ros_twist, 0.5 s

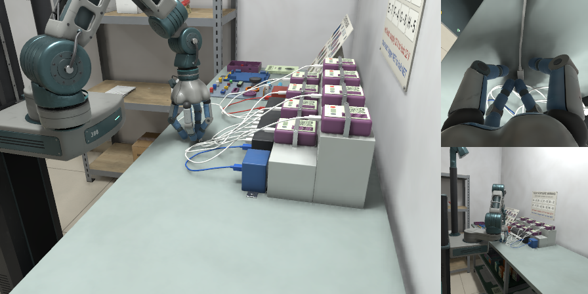R 380 164 826, 8 -7 -99, 99 13 7, 22, tips 0 -28 158, 49 0 157, 0 12 158, -12 0 158. Base. Camera 743 -795 1276, -26 86 -44, 96 28 -1

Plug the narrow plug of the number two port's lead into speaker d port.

twist: {linear: {x: 0.013, y: 0.017, z: -0.004}, angular: {x: 0.00, y: 0.00, z: 0.00}}
gripper: {position: 0.021}
thumb: {thumb_x: 0.000, thumb_y: 0.000, thumb_z: 0.000}
index: {index_x: 0.000, index_y: 0.000, index_z: 0.000}
middle: {middle_x: 0.000, middle_y: 0.000, middle_z: 0.000}
ring: {ring_x: 0.000, ring_y: 0.000, ring_z: 0.000}
cmd_vel: {linear: {x: 0.000, y: 0.000}, angular: {z: 0.000}}
